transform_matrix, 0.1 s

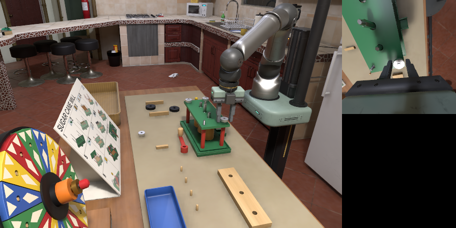R 467 398 156, 0 0 -100, -99 14 0, 37. Base. Camera 854 1173 592, -20 -87 -45, -98 22 1
matrix: -0.138 -0.990 0.003 0.467 -0.990 0.138 -0.004 0.398 0.003 -0.004 -1.000 0.156; gripper: 0.037
base: 0.000 0.000 0.000

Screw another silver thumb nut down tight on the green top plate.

matrix: 0.218 -0.976 0.003 0.468 -0.976 -0.218 -0.003 0.397 0.003 -0.002 -1.000 0.156
